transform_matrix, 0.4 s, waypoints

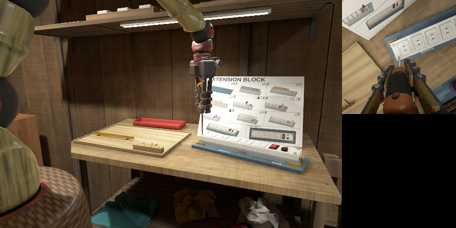R 697 -48 961, 1 0 -100, -31 -95 0, 27. Base. Camera -48 -530 1130, 74 64 -21, 65 -76 -2
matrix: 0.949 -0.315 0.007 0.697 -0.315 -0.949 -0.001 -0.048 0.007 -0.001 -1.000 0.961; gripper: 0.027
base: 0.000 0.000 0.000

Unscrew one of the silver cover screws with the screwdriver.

matrix: 0.408 -0.913 0.009 0.697 -0.913 -0.408 -0.002 -0.048 0.005 -0.008 -1.000 0.964; gripper: 0.000
